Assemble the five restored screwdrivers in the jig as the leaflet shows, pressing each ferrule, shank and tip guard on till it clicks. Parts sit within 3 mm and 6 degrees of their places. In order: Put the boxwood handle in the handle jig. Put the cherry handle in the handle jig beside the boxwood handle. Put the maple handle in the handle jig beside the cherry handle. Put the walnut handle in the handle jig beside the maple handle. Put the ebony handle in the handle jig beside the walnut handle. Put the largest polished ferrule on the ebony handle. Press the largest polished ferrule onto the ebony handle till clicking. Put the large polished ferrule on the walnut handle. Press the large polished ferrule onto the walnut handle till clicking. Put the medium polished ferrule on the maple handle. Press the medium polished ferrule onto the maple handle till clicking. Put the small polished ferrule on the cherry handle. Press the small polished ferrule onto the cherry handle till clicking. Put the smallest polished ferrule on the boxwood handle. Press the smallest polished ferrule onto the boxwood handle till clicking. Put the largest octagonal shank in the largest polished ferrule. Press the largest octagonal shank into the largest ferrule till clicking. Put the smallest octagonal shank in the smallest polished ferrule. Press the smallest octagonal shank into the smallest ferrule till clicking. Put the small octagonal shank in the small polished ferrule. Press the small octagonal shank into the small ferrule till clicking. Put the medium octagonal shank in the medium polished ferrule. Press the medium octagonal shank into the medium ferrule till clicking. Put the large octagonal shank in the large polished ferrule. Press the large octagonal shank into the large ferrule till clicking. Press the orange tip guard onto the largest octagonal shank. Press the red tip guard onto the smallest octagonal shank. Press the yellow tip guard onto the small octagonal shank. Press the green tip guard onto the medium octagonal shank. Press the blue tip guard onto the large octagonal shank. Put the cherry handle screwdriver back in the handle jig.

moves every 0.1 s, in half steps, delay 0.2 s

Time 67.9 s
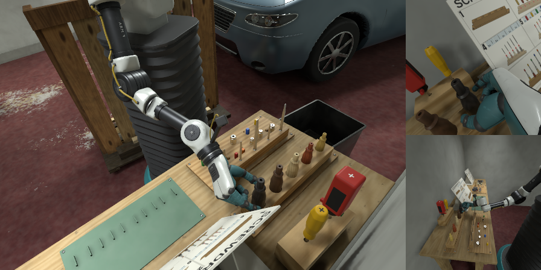C542 R525626329583553481478500403033t515514624i515581626m506543573r490540565l479539558e435593418

R481454511
R481446509
R490434501
R504422497
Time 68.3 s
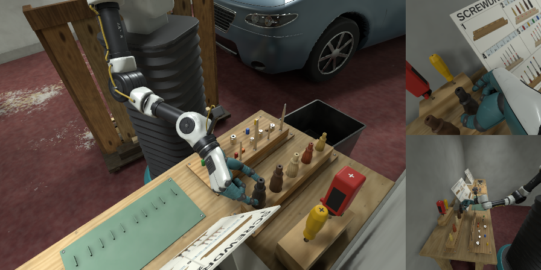C542 R522618330583553481478500403033t515514624i515581626m506543574r490540566l479539560e431593418

R514416498
R516422500
R514438500
R508460501
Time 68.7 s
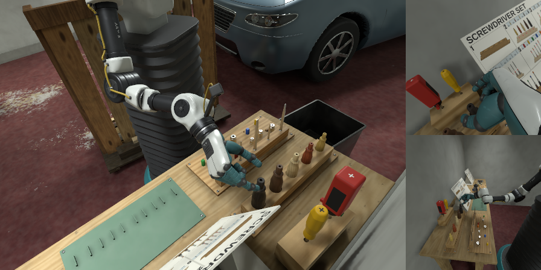C542 R523603329583553481478500403033t515514624i515581626m506543574r490540566l479539560e429592415

R504480501
R500492502
hold
hold
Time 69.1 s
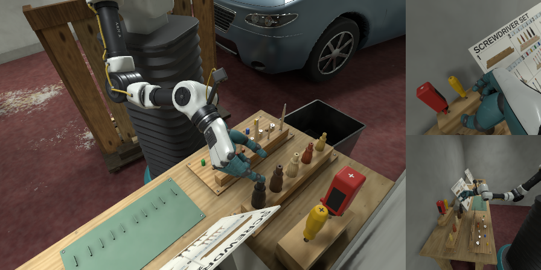C542 R525596329583553481478500403033t515514624i515581626m506543574r490540566l479539560e431591413

B501503500
B503513499
B506527497
B509540496
B512549495
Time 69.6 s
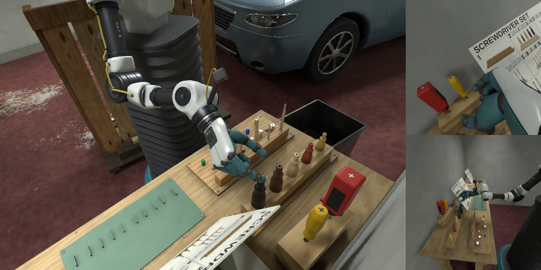C542 R525596329583553481478500403033t515514624i515581626m506543574r490540566l479539560e432591415

B513555494
B513557494
B513555494
B512549495
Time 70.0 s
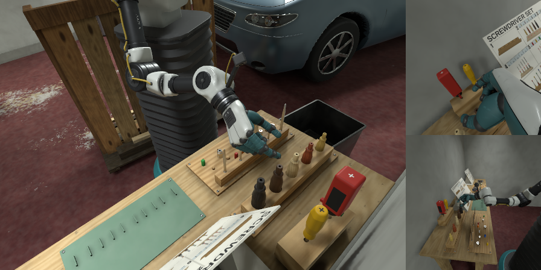C542 R538596346582553479476500403033t515514624i515581626m506543574r490540566l479539560e446591431

B510541496
B506528497
B503515498
hold
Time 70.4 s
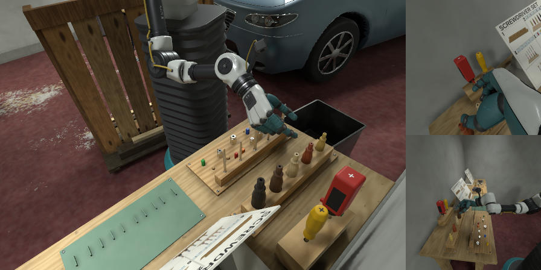C542 R551596361582553478475500403033t515514624i515581626m506543574r490540566l479539560e459590447

hold
hold
hold
hold
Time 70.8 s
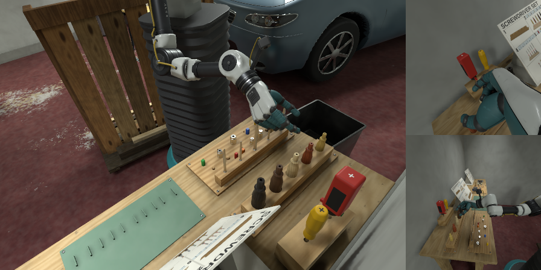C542 R552596363582553478474500403033t515514624i515581626m506543574r490540566l479539560e461590450

hold
hold
hold
R496496503500500502500t500501500i500499500
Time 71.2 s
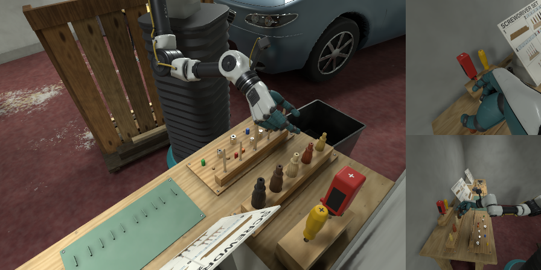C542 R553596363582553478474500403033t515514624i515581626m506543574r490540566l479539560e461591450

R486490514503500508500t500505500i500495500
R473484526504500516500i500494500
R459486538506498527500t500504500
R448490547509498535500t500507499i501492499r500500499l500500499
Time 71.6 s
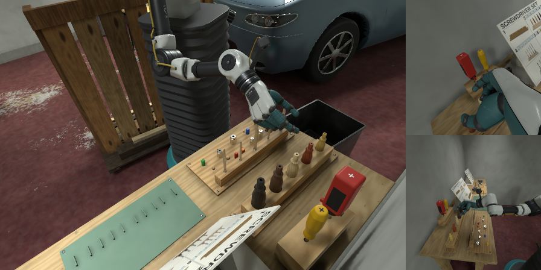C542 R551596364581555478474500403031t515515625i515579626m506543574r490540566l479539560e460591450

R444496550511498537500t500501500i500499500r500500499l501500500
R444498548511498537500r500500501
R446506548509498539500r500500501
R446512548509498539500
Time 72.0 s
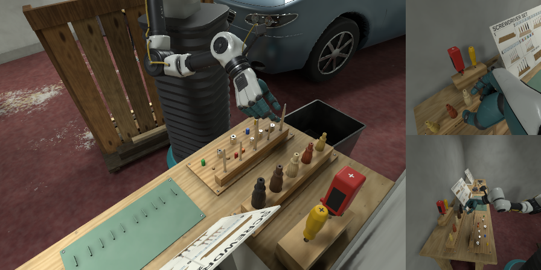C542 R540595372567572483475500403021t515521624i515572625m506543574r490540565l479539559e454590450

R448526549509498539500
R450542547509498537500
R453564544509498535500
R457580540508498533500
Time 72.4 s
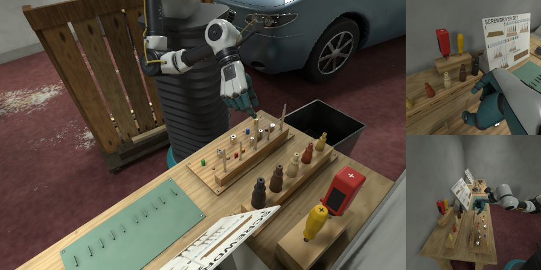C542 R528599382545589489476500403024t515519625i515574626m506543574r490540566l479539560e451591452

R463592537508498531500
R468592534505500526500
R473578528503500520500
R481558521502498514500
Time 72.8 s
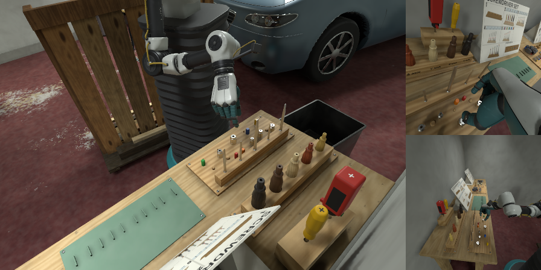C542 R518616391522597495478500403024t515519625i515574626m506543574r490540566l479539560e450595462

R491530511
R497510504500500502500
hold
hold
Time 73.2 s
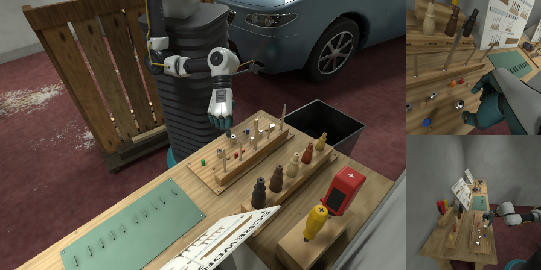C542 R513629395512599497478500402024t515519625i515574626m506543574r490540566l479539560e450597469

R502496502
hold
hold
R504496501
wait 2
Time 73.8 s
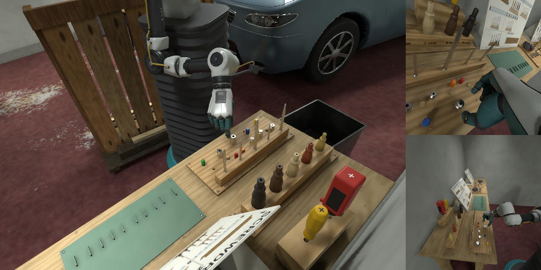C542 R513629395512599497478500402024t515519625i515574626m506543574r490540566l479539560e450597469

hold
R504514501t500506500i500493500
R508530501
R512540498t500505500i500493500
R512538498t500505500i500493500
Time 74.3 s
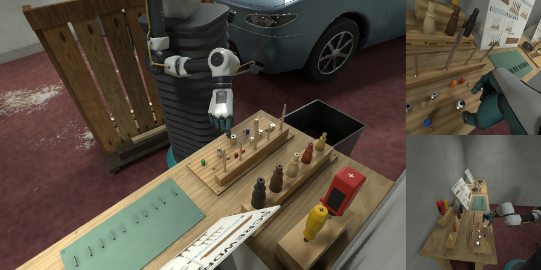C542 R513630395512599497478500402022t515521625i515573626m506543574r490540566l479539560e451597470

R508528501t500504500i500493500
R504516501500500500500t500505500i501492500
R502506500t500505500i501492500
Rt500502499i501495498
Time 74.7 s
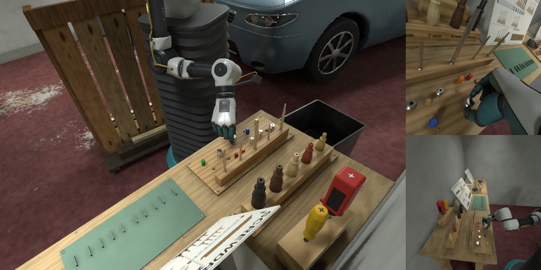C542 R515638395512599497478500402011t515527625i515563626m506543574r490540566l479539560e453598472

Rt500507498i501492497m500500499r500500498l500500499
Rt500510497i501490496m500500497r500500497l500500497
Rt501510497i501491497r500500497
R502494502t501510497m500500497r500500497l501500497
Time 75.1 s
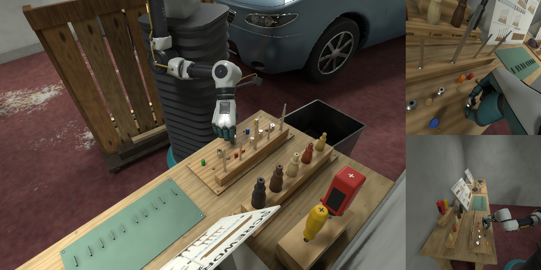C542 R516639395512599497478500402009t515528625i516560626m506544574r490540566l479539559e453598472

R502476502t501510498m500500497r500500497
R504452497i502490497m500500497r500500497l501501498
R510430483m500500497r500500497l500500498
R516418466
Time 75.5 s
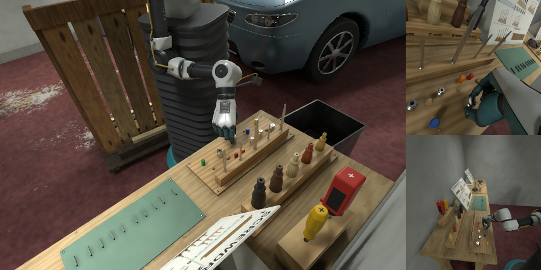C542 R516638395512599497478500402008t515528624i516560626m506544570r490540562l479539556e453598472

R522414451500498500500m500500497r500501497l500500498
R522422441
R523426432500496498500m500500497
R523432426m500500497r500501499l500501499
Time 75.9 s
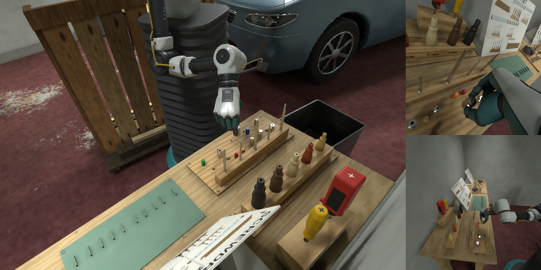C542 R518622388512599497478500402008t515528624i516560626m506544567r490540559l479539553e457596462

R518442419
R513452414
R510462408m500501499r499501499l500501499
R506470404
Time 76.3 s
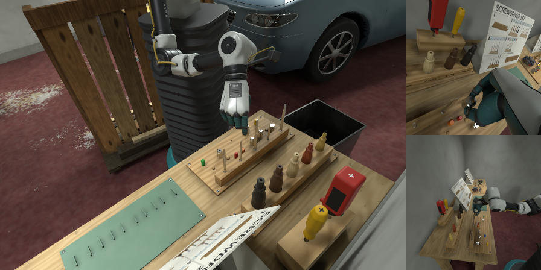C542 R523609372513599498480500402008t515528625i516560626m506544563r490541557l479540552e463588447

R503476403498502500500
R501478403498502502500
R501482403498502502500
R502482407498502500500
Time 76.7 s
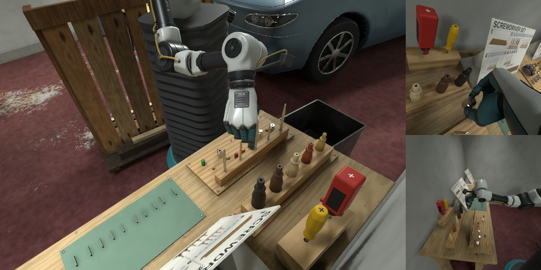C542 R524603351513599498480501402009t515528625i516560626m506545562r490542556l478541551e471579434

R502484423498502500500t503510497i501491497r500501499l500501500
R501488447498502500500
R501492474
hold
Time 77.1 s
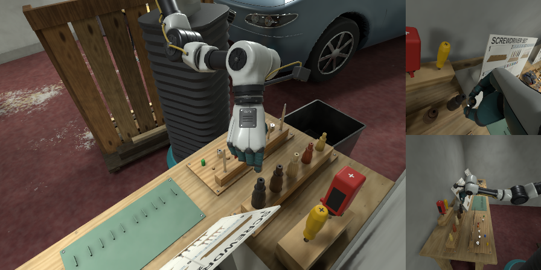C542 R524600332512599499478501402009t516529624i516560626m506545562r490542556l478542551e482566426

Rt500509498i501490497
hold
hold
hold
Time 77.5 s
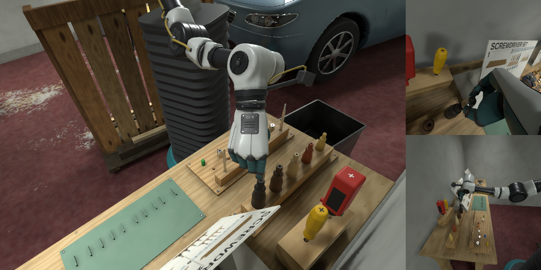C542 R524599328512599498478501402009t517529624i516560626m506545562r490543556l478542551e485562424

hold
R497496504
hold
R497496504
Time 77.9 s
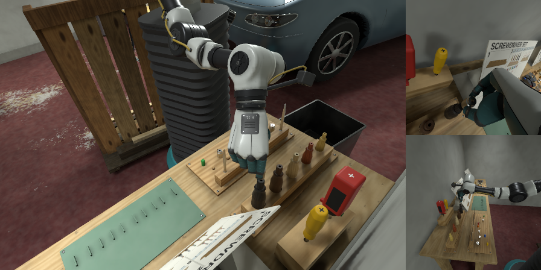C542 R525600328512599498478500402009t516529624i515560626m506545562r490543556l478542551e485562424

hold
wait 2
R503500504
R507506505
R507508505
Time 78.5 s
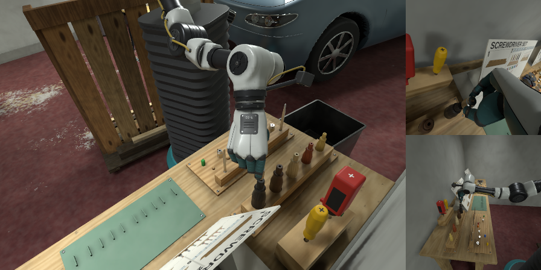C542 R524600328512599498478500402009t516529624i515560626m506545562r490543556l478542551e485563424

R503504504
R500504502
R499506504
R499508504
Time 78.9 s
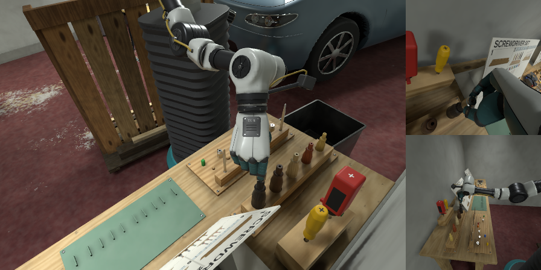C542 R526602328512599498478500402009t516529624i515560626m506545562r490543556l478542551e486562425

R499510504
Rt499510498
hold
hold
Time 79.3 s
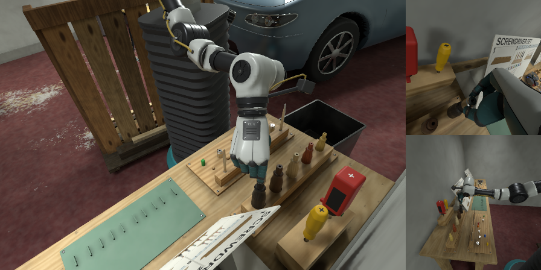C542 R526604328512599498478500402009t516529624i515560626m506545562r490543556l478542551e486563425

hold
hold
R496494503
hold
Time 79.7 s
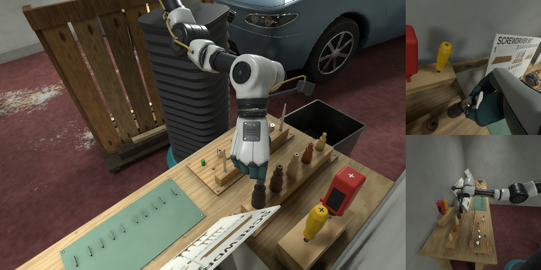C542 R526605328512599498478500402009t515529624i515560626m506545562r490543556l478542551e486563425

hold
hold
R499504504
R501514504
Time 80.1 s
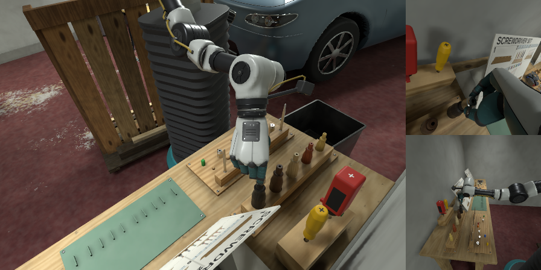C542 R525605328512599498478500402009t515529624i515560626m506545562r490543556l478542551e486563425

R501520504t502510497
R501518504
hold
R499500504
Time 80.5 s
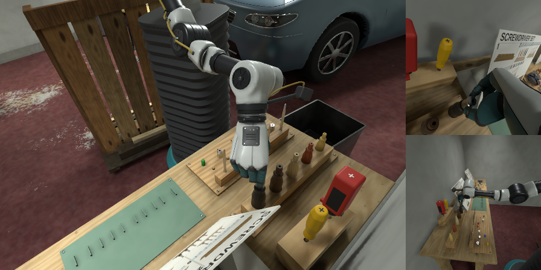C542 R526608328512599498478500402009t515529624i515560626m506545562r490543556l478542551e487563425

R499496504
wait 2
Rt501505499i501495499
Rt500500501i500499500
R501494504t500498500i500502500
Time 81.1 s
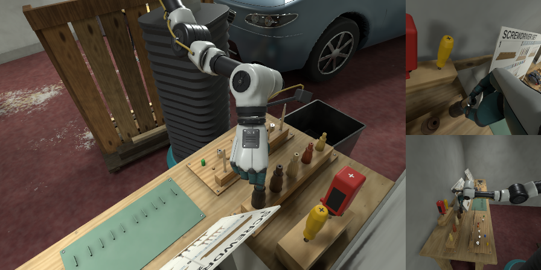C542 R526610328512599498478500402009t516529624i515560626m506545562r490543556l478542551e487563426

Rt500496500i499504500
R499494504t500495499i500508499m500500502r500499502l500499501
Rt500496500m500499507r500497503l501498505
Rt500501500i500503500m500499505r500498506l500499503
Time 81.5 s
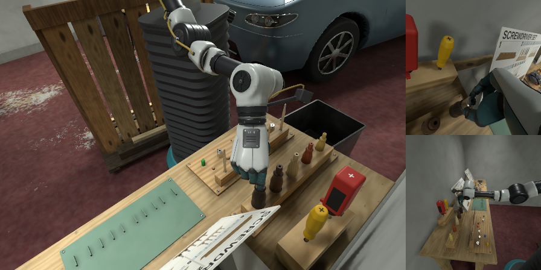C542 R526609328512599498478500402012t516526625i515563626m506545562r490543556l478542551e487563426

Rm500499507r500499504l501499505
R498488502m500500502l500500503
R499476504m500500502r500500502
R499468506t499500500m500500502r500500502l500500502
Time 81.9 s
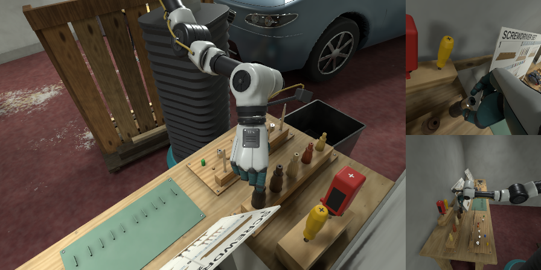C542 R526609328512599498478500402017t516525624i515569626m506544569r490540561l478540555e487563426

R499470510m500499503r500500502
R503474520m500500502r500500502
R506484533m500500502r500500502
R506498533m500501502r500500502l501499501
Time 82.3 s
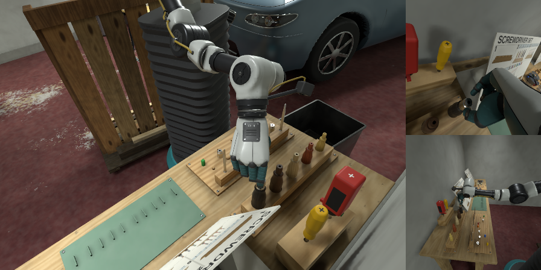C542 R526605329512599498478500402015t515525624i515569626m507543572r490540563l478540558e486563425

R503508520
R501512508
R500512502
R500516502
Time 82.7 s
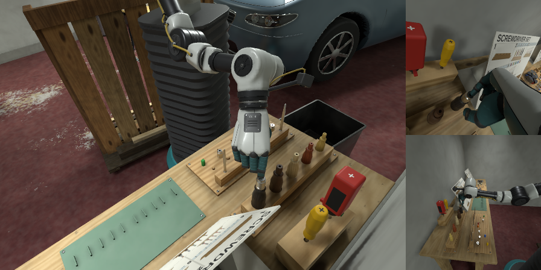C542 R527604334512599497478500402016t515525624i515569626m507544574r490540566l479539559e484568428

R499518504i500501500
R499520506
hold
Ri499503501
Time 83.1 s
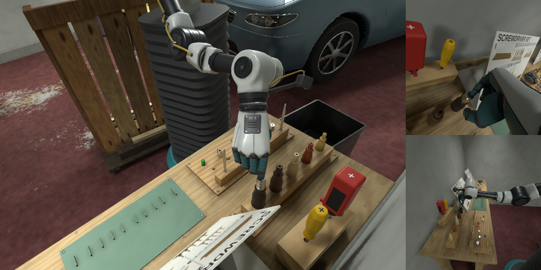C542 R527605333512599496478499403015t515525624i515567625m507544574r490540566l479539560e484567428

Ri499504501
R501520506
hold
Ri499505501
R501516508t500495500i499510501
R502496514504502501500i499511501
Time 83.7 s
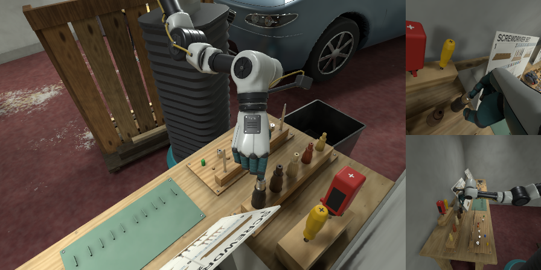C542 R527605333512599495478498403015t515525624i515567625m507544574r490540566l479539560e484568428

R505476526i500510501
R516474548502508500500
R526484577502512500500i500498500
R533498599500516500500i500495500
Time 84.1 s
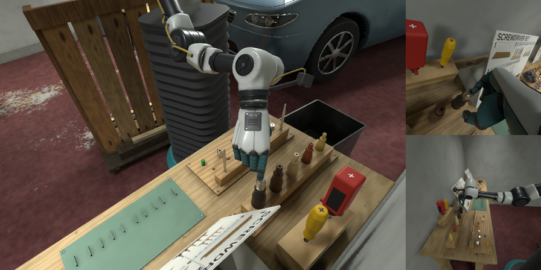C542 R527604335511599497477499403025t515521624i514577626m507544574r490540566l479539560e483569429

R538504604500518500500
R538508606502518502500
R538508604502518502500
R532510605500518502500
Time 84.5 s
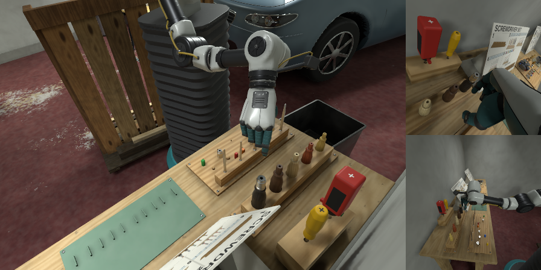C542 R534603353511599495467499406024t515520624i515574626m507544574r490540566l479539560e486577438

R524512608500520502500
R516514609502520500500
R512522607502522500500
R509536602500522500500
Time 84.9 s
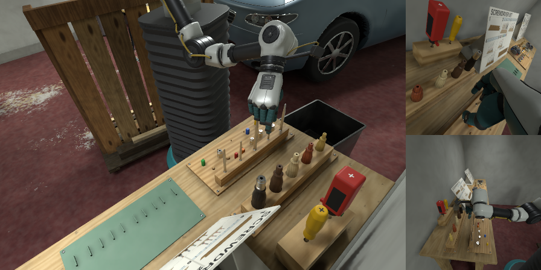C542 R541606375510599494454499411023t515520624i515574626m507544574r490540566l479539560e492584453

R512550593500522500500
R517568581500520500500
R523576564500518500500
R526568545500514500500
